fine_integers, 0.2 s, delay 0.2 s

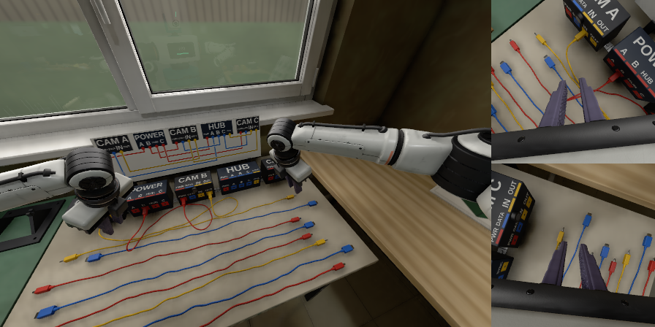R 555 -133 125, 22 -32 -92, -83 -56 0, 23. L 362 405 125, 5 39 -92, 99 -13 0, 23. Base. Camera 154 7 562, 76 7 -65, 9 -100 0
55455,-13278,12542,25684,-13687,5238,2279,36228,40536,12520,-21414,-18696,-4371,2279,0,0,0

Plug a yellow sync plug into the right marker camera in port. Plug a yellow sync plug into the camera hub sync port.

56658,-12893,10445,25209,-14382,5126,2279,34617,45294,10310,-19113,-20697,-3901,2279,5,4,-5
